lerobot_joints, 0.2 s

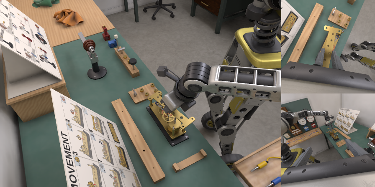R joints 46 44 -19 105 -60 83 -44, 411 -125 1195, -6 93 -35, 100 7 1, 110. L joints 48 81 -57 105 -84 63 -35, 425 356 969, 24 -32 -92, -80 -60 0, 24. Torso joints 476. Base. Camera 505 816 1536, 2 -68 -73, -100 4 -6
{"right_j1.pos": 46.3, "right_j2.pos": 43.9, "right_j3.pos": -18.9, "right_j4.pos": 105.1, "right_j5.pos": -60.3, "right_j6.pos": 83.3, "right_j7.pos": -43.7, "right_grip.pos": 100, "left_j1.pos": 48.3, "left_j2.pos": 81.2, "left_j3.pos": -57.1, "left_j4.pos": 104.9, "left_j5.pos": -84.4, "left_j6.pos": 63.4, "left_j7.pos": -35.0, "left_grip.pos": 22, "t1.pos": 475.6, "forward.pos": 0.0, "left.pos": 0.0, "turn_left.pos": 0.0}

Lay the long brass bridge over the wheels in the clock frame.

{"right_j1.pos": 46.2, "right_j2.pos": 43.9, "right_j3.pos": -18.9, "right_j4.pos": 105.1, "right_j5.pos": -60.3, "right_j6.pos": 83.3, "right_j7.pos": -43.7, "right_grip.pos": 100, "left_j1.pos": 49.5, "left_j2.pos": 77.5, "left_j3.pos": -56.6, "left_j4.pos": 102.9, "left_j5.pos": -83.9, "left_j6.pos": 67.2, "left_j7.pos": -41.4, "left_grip.pos": 0, "t1.pos": 475.6, "forward.pos": -0.2, "left.pos": 0.0, "turn_left.pos": 0.0}
